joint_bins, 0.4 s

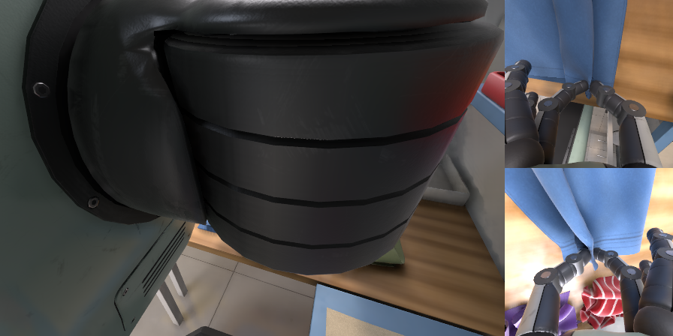R joints 91 22 -112 78 -50 15 60, 612 -47 34, 3 36 -93, 0 93 36, 0, tips 0 -6 145, 23 78 145, 0 11 149, -23 78 145. L joints 101 -23 -116 94 -66 16 -66, 319 -121 33, -7 17 -98, -2 -99 -16, 0, tips 0 9 146, 23 -78 145, 0 -7 148, -23 -78 145. Torso joints 678. Base. Camera -34 -247 482, 77 27 -58, 30 -95 -5

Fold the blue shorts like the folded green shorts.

131 124 124 126 121 126 128 0 128 128 128 128 128 128 128 128 128 128 128 128 115 136 137 130 125 110 125 0 128 128 128 128 128 128 128 128 128 128 128 128 129 128 128 128
